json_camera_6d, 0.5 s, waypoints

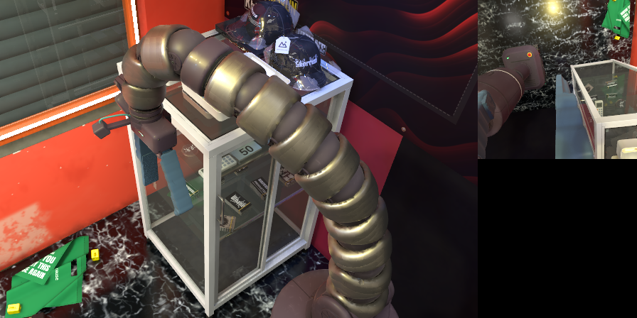R -191 46 1034, -7 73 68, -63 -56 54, 115. Camera 1417, 5 -71 -70
{"arm": {"position": [-0.191, 0.046, 1.034], "rotation": [-0.774, 0.391, -0.498, -0.630, -0.559, 0.540], "gripper": 0.115}}

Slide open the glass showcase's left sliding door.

{"arm": {"position": [-0.104, 0.043, 1.151], "rotation": [-0.665, 0.049, -0.745, -0.636, -0.561, 0.530], "gripper": 0.097}}
